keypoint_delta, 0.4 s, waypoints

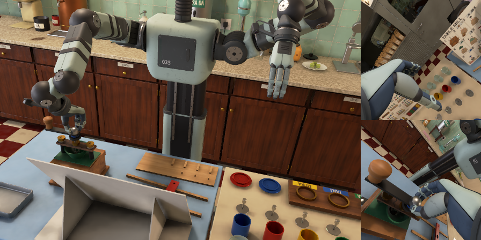R -319 574 884, 0 100 1, 47 -1 88, 19, tips 13 24 104, 20 56 105, 5 55 105, -8 34 54. L 260 330 761, 0 100 0, 25 0 97, 81, tips 13 10 103, 18 -89 104, 3 -89 105, -11 -90 102. Base. Camera 776, 3 51 86, 100 -6 0

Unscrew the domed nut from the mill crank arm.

R501498500526500513473500487t501526490i499486496m499487494r500500497 L502500500 B500500500
